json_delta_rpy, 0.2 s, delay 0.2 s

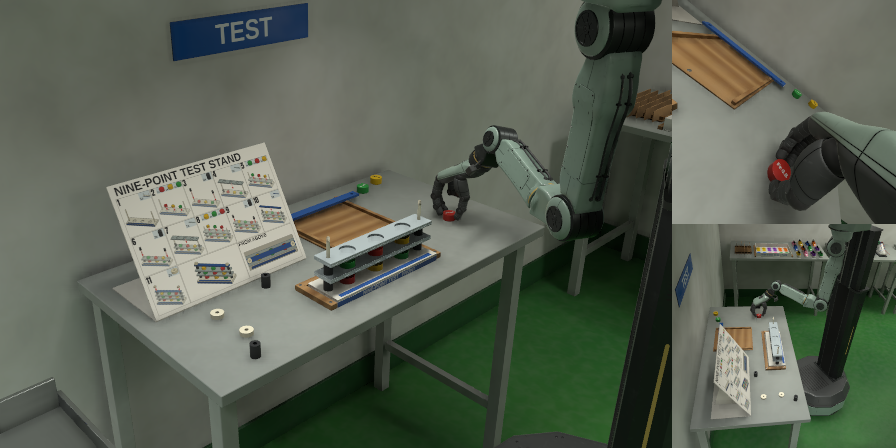R 437 -315 25, 0 0 -100, 91 -41 0, 33, tips 20 31 148, 31 82 150, 8 83 150, -13 48 80. Base. Camera 25 1521 863, 34 -84 -43, -93 -38 0

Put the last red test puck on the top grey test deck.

{"arm": {"grip": 0.13, "thumb": {"thumb_x": 0.8, "thumb_y": 6.5, "thumb_z": -1.5}, "index": {"index_x": -0.4, "index_y": 0.6, "index_z": -1.1}, "middle": {"middle_x": 0.0, "middle_y": 0.2, "middle_z": -1.1}, "ring": {"ring_x": 0.0, "ring_y": 0.0, "ring_z": -2.3}}}
